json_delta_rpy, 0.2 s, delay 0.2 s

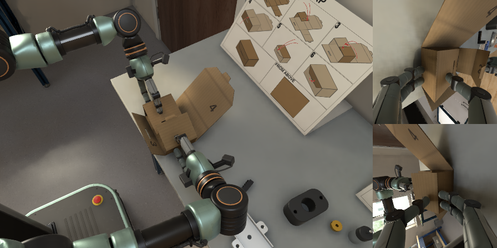R 471 -96 864, 0 90 -44, -1 -44 -90, 18, tips 0 -18 146, 12 15 146, -12 18 147. L 471 60 837, -1 -65 -76, -1 -76 65, 40, tips 0 29 146, 12 -28 147, -12 -28 146. Base. Camera 340 -396 1500, 23 47 -85, 89 -46 -1

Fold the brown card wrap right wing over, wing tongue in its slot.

{"right": {"position": {"x": 1.1, "y": 3.8, "z": -4.2}, "rotation": {"roll": -10.7, "pitch": -0.4, "yaw": 0.2}, "index": {"index_x": 0.0, "index_y": 2.1, "index_z": 0.3}}, "left": {"grip": 0.20}}
